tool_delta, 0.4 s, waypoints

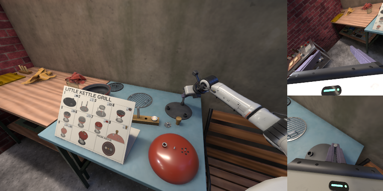R 282 443 660, -11 74 67, 99 0 17, 9. L -523 94 -221, -66 50 57, 75 36 55, 128. Base. Head -27 34. Camera 527, 0 55 83, 100 0 0

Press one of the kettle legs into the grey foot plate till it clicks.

R494500504500495500491 L504503501500500500500 B500500500
